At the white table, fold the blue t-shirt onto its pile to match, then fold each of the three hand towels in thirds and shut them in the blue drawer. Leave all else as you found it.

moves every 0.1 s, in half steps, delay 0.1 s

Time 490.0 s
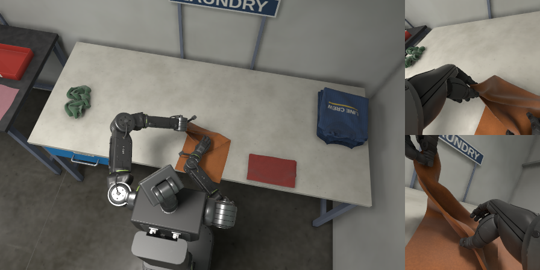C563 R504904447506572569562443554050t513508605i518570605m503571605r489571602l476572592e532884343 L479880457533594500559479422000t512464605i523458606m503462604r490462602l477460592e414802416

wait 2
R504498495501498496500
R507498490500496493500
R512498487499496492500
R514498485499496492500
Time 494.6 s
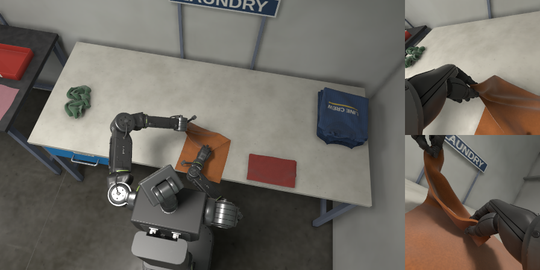C563 R507907437513572568550436558002t513531606i518547607m503545607r489539603l476541592e539885335 L479880457533594500559479422000t512464605i523458606m503462604r490462602l477460592e414802416

R520474503492486494500t501521493i498489496m501494496
R523474502489480492500t502529489i498484494m501492495
R522474504487478490500t503531487i498483493m501491495
R523474502487478490500e556478509
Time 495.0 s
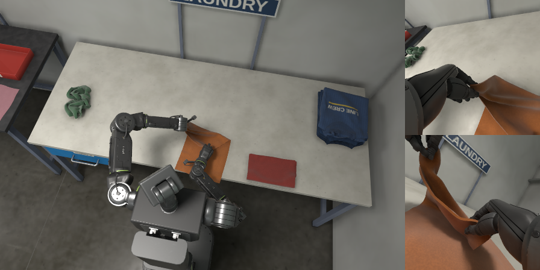C563 R510903438511574566544437564001t513532606i519546607m503545607r489538603l477540592e544884335 L479880457533594500559479422000t512464605i523458606m503462604r490462602l477460592e414802416

R520476503489480492500m501489495e552478511
R520478503490482493500
R519480502490484493500
R519480502492484494500t501531487
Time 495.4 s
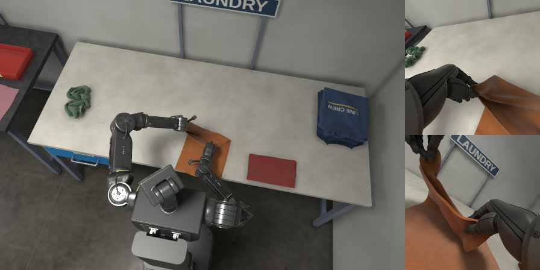C563 R513900438507578562533439572001t514532606i522545606m502546607r489538603l477540592e552881336 L479880457533594500559479422000t512464605i523458606m503462604r490462602l477460592e414802416

R519480502492484494500
hold
R507490500497494498500i494484493
Rt501532487i494483493m502487494
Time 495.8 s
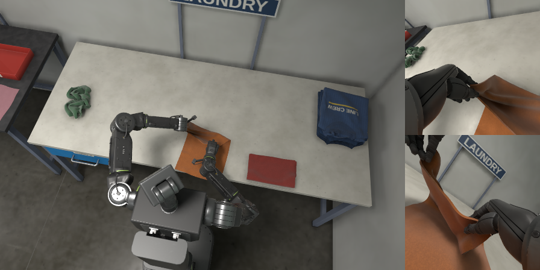C563 R516897439505580559525442577001t515532606i522545606m502546608r489538603l477540592e558878337 L479880457533594500559479422000t512464605i523458606m503462604r490462602l477460592e414802416

R500498497
Ri498481492
hold
hold
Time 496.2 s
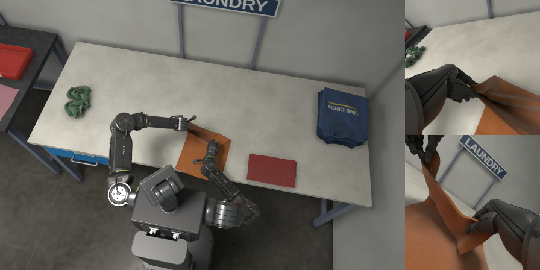C563 R516897439505581559524442578000t513532606i518546606m504545608r489538603l477540592e559877337 L479880457533594500559479422000t512463605i523458606m503462604r490462602l477460592e414802416

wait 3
R510492507497494498500 L505498506
R521484518494490495500 L511498516
R532478527489486494500 L516500525
R537476530489484494500 L517500528
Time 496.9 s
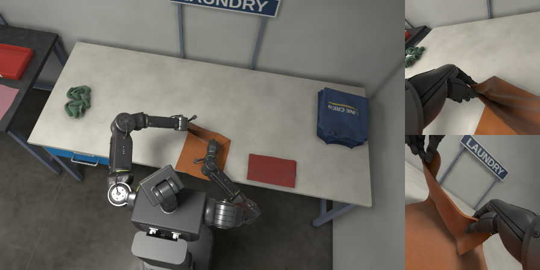C563 R518896441504582557521443580000t513532606i518546607m504545608r489538603l477540592e562875339 L480880459533594500559479422000t512463605i523458606m503462604r490462602l477460592e415802416

R537476530489484494500 L517500528
R537476530489484494500 L517498528
R538476529488484493500 L517498528
R537476530488484493500 L517498528
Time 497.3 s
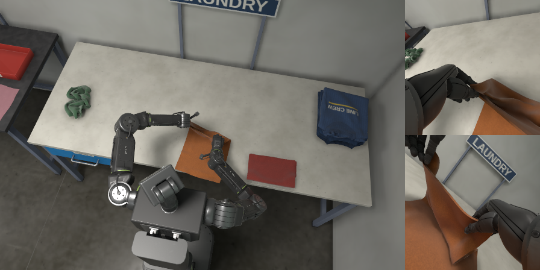C563 R523893445502585553513447584000t514532606i518546607m504545608r489538603l477540592e567870343 L482881463533594500559479422000t512464605i523458606m503462604r490462602l477460592e418804417

R540476530488484493500 L517500528
R539476532489486494500 L516500529
R538478533488490496500 L516502529
R536482535487494498500 L514504528
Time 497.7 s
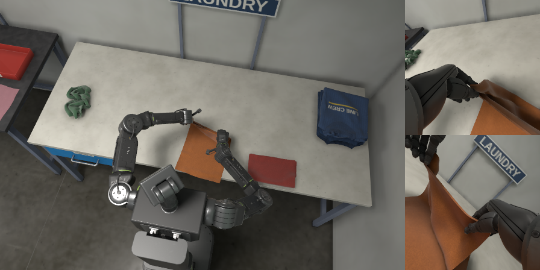C563 R529890450501588547504453588000t514532606i519546607m504545608r489538603l477540592e573863347 L485881468533594499559479422000t512463605i523458606m503462604r490462602l477460592e422806417

R535486536486498499500e514460538 L514506528
R534488538487500500500 L514508528
R534488538487500500500 L514506528
R535490536487500500500 L514508528
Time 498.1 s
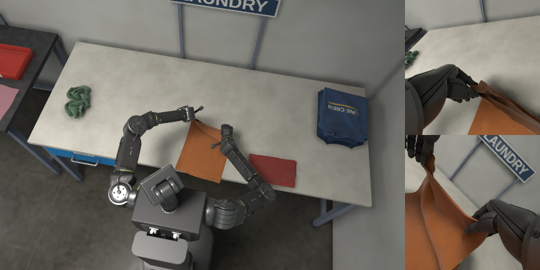C563 R535887456501591540501459591000t514533606i519546607m504545608r489538603l477540592e575857353 L488882473533594499559479422000t512463605i523458605m503462604r490462602l477460592e427809416

R535490536486500499500 L514506528
R535492536486500499500 L513508530
R529500542486500499500 L511512536
R524508545487500500500 L509516544
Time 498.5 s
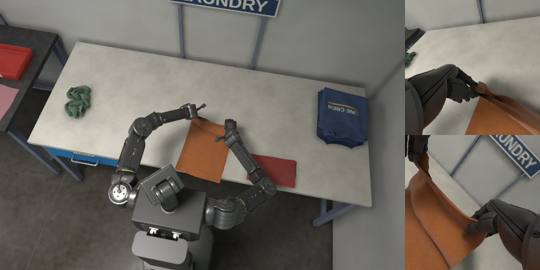C563 R540886462500594533501467594000t514533606i519546607m504544608r489538603l477540592e575852359 L492883477533594499559479422000t512463605i523458605m503462604r490462602l477460592e432813416

R520516550487502500500 L510518550
R519518549487502500500 L509518549
R515514534 L505514534
hold
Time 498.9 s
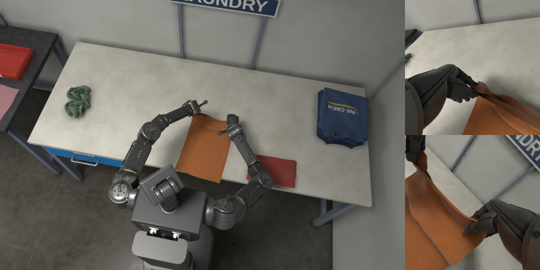C563 R543888470500596526501474596000t514533606i519546607m504544608r489538603l477540592e571849366 L494886485533594499559478422000t512463605i523458605m503462604r490462602l477460592e442820413

L494502505
R501498498
hold
hold
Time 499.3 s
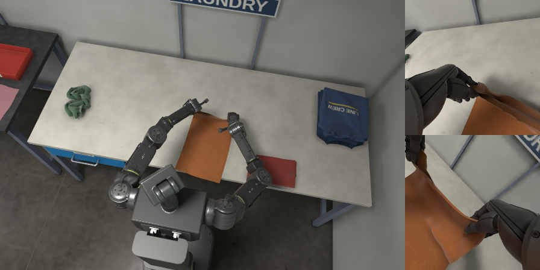C563 R544889472500597524502476597000t514533606i519546607m504544607r489538603l477540592e570849368 L495887487533594499559479422000t512463605i523458605m503462604r490462602l477460592e447823411

hold
R498498483501500498500 L488496483
R494496468 L483494470e442488521
R491492456504500498500 L479492457
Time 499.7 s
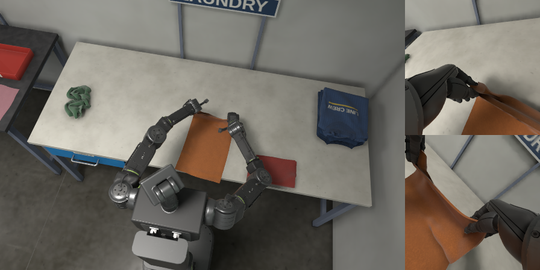C563 R544889472500597525501475597000t514533606i519546607m504544607r489538603l477540592e570849368 L495888487533594500559479422000t512463605i523458605m503462604r490462602l477460592e447823411

R487492450 L477490453
R487492450504500498500 L476490452
R487494450503500500500 L476492452
R489500452504500501500e521506466 L477498453
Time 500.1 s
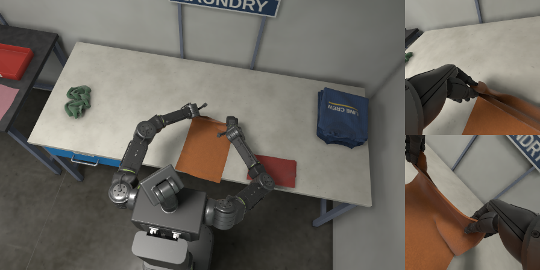C563 R541888464500596527501473596000t514533606i519546607m504544607r489538603l477540592e574851361 L493887478533594500559479422000t512463605i523458605m503462604r490462602l477460592e433818415

R489506452507500500500e519508464 L477506453
R487510450507500500500 L479512454
R488514449508502499500 L477514453
R488514449508502499500 L479514454
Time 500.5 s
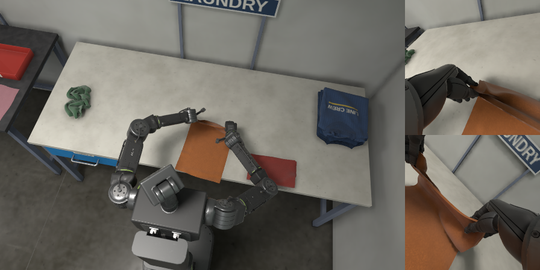C563 R540889458500595530501470595000t514533606i519547607m504544607r489538603l477540592e577852357 L491888472534594500559479422000t512463605i523458605m503462604r490462602l477460592e428817416

R487514450508502499500 L477514453
R489518452510500500500 L479518454
R489524454510500500500 L479524457
R490528453511500498500 L481528458
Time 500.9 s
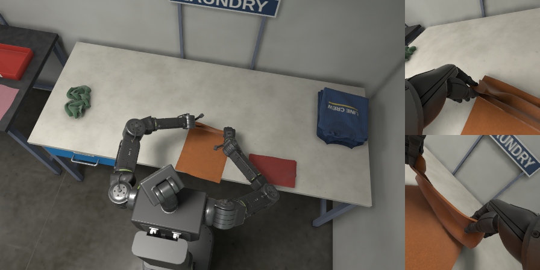C563 R537891450500594535501465594000t514533606i519547607m504544608r489538603l477540592e578855350 L489890465534594500559479422000t512463605i523458605m503462604r490462602l477460592e423817417

R489530454513500500500 L481530458e487506500
R489530454513500500500 L481532458
R491530456513500500500 L481532458
R492530461511500498500 L482532464
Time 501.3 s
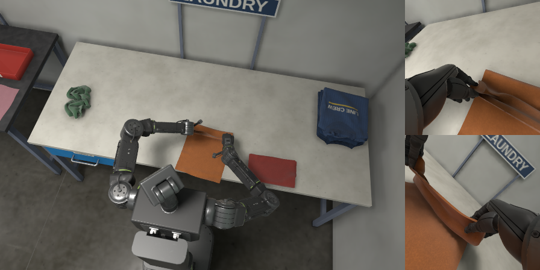C563 R536896444500591541501459591000t514533606i519547607m504544608r489538603l477540592e578859343 L487895459533594500559479422000t512463605i523458605m503462604r490462602l477460592e421818417

R492530467510502500500 L483530470
R493530470510502500500 L485530474
R494532471508502499500 L485530476
R494530471508500499500 L486530475
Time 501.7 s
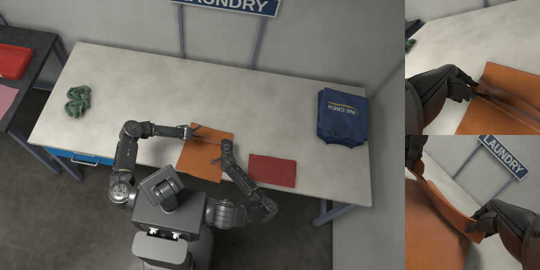C563 R534900439500589546502454589000t514533606i519547607m504544607r489538603l477540592e577863337 L485900454534594500559479422000t512463605i523458605m503462604r490462602l477460592e419820416

R495530474508500499500e490516473 L485528476
R496520479 L488520483
hold
R500504493
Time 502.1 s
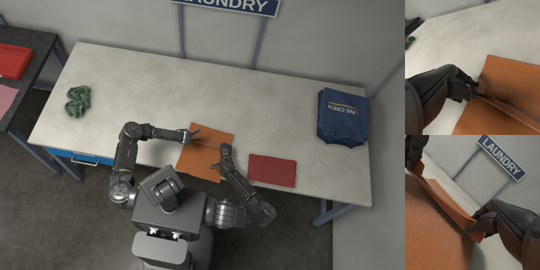C563 R533905436501587550501450587000t514533606i519547607m504544607r489538603l477540592e575866332 L484905450533594500559479422000t512463605i523458605m503462604r490462602l477460592e418823416

hold
hold
hold
L495498496t503482493i493510496m501502499r500499500l500499500
L498498493t502489496i494507498m500500499r500498500l500498500
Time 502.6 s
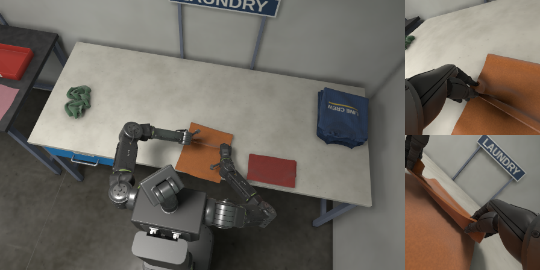C563 R533905436501587550501450587000t514533606i519547607m504544607r489538603l477540592e575866332 L484905450533594500559479422000t511462605i522458606m503462605r490462602l477460592e418823416

L497496490t502503499i496498499m500492501r499491501l499490501
L494496491t503501500i498500500m500498500r500496500l500496500
L490496490t504506499i498492500m500493500r500493500l500494500
L490496487t506499499i499497499m501497500r500499500l501500499
